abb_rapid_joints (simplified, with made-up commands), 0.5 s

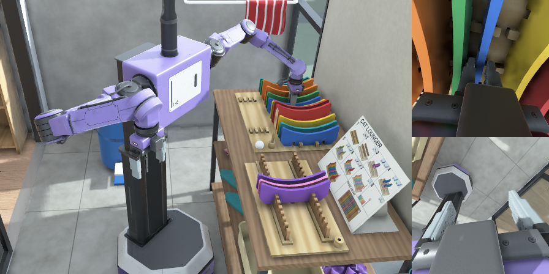R joints 79 101 130 122 -12 -147 85, 329 -428 419, 0 0 -100, 0 -100 0, 94. L joints 59 98 83 72 -54 -65 29, 283 710 79, 0 0 -100, 68 -73 0, 20. Torso joints 831. Base. Camera 1026 -1141 1244, -46 67 -59, 81 59 4
T_ROB_R: MoveAbsJ [78.8,101.2,129.5,122.4,-12.4,-147.2,85.0], v10, fine, tool0;
T_ROB_R: g_MoveTo 94.0;
T_ROB_L: MoveAbsJ [58.6,98.1,83.0,72.1,-53.8,-65.3,28.9], v10, fine, tool0;
T_ROB_L: g_MoveTo 19.8;
Set_torso [830.5];
Set_base [0.0,0.0,0.0];

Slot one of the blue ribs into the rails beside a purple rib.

T_ROB_R: MoveAbsJ [78.7,101.2,129.6,122.4,-12.4,-147.3,85.1], v10, fine, tool0;
T_ROB_L: MoveAbsJ [58.3,93.7,81.2,66.4,-52.1,-63.5,26.2], v50, fine, tool0;
